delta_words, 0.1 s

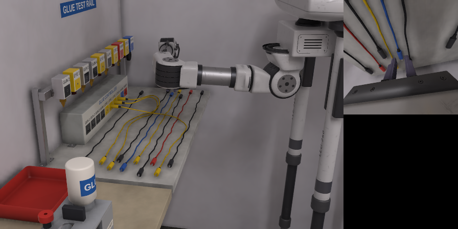R -4 536 1725, 6 92 39, -98 -2 20, 21. Base. Camera 573, 0 36 93, 100 1 0

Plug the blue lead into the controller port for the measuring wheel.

R down 18 away 1 tipaway 0 B500500500
